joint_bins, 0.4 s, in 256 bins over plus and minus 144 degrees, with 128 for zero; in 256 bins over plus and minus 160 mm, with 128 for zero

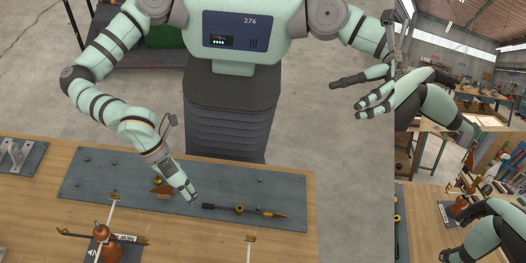R joints 59 46 -42 101 94 -78 42, 512 -75 207, -13 19 -97, 76 65 3, 50, tips 12 8 105, 20 71 106, 5 70 105. L joints 55 77 -10 115 87 -43 93, 506 196 564, 34 -89 -29, -88 -20 -42, 81, tips 13 10 103, 18 -89 104, 3 -89 105. Torso joints 282. Base. Camera 943 23 997, -61 -9 -79, -15 99 0

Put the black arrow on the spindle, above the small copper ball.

130 117 122 123 128 128 111 159 128 128 128 128 128 128 128 128 128 128 128 128 128 128 128 128 255 128 128 128 128 128 128 128 128 128 128 128 128 128
